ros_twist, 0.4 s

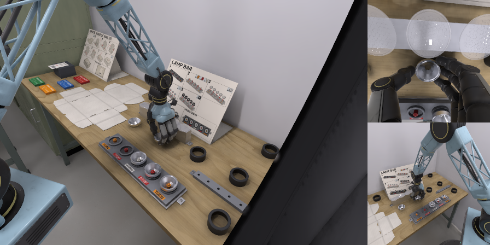R 630 -175 883, -2 -2 -100, -43 -90 3, 61, tips 0 -45 176, 30 25 178, 0 40 178, -30 26 179. Camera -55 -470 1487, 79 22 -58, 30 -95 4

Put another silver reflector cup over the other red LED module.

twist: {linear: {x: 0.000, y: 0.000, z: 0.000}, angular: {x: 0.00, y: 0.00, z: 0.00}}
gripper: {position: 0.045}
thumb: {thumb_x: 0.000, thumb_y: 0.010, thumb_z: -0.001}
index: {index_x: 0.000, index_y: -0.001, index_z: -0.002}
middle: {middle_x: 0.000, middle_y: -0.005, middle_z: -0.002}
ring: {ring_x: 0.000, ring_y: -0.009, ring_z: -0.003}
